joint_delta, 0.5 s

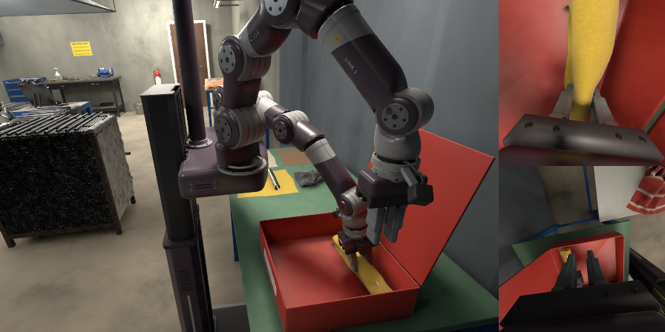R joints 53 10 31 95 0 44 -143, 282 -489 305, 0 1 -100, -100 0 0, 22. L joints -59 92 0 40 -16 43 -18, 387 -276 25, 22 0 -98, 98 1 22, 33. Torso joints 874. Base. Camera 3 -874 631, 10 91 -40, 99 -13 -4

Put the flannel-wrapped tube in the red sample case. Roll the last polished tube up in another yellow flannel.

L499497501503501500501517 B500500500
